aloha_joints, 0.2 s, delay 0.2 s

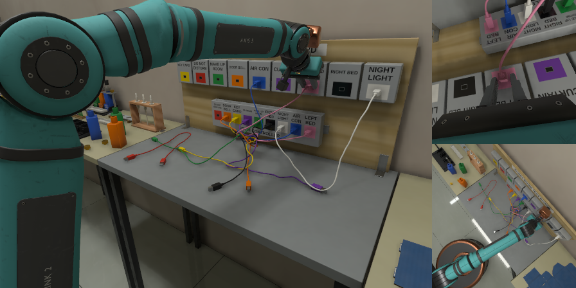R joints -10 10 85 12 36 -15, 910 182 271, 73 25 -64, -33 94 0, 27. Camera 207 -393 446, 47 79 -39, 85 -53 -5
[-0.181, 0.170, 1.484, 0.203, 0.622, -0.265, 0.24]

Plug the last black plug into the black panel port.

[-0.178, 0.154, 1.491, 0.210, 0.635, -0.275, 0.24]
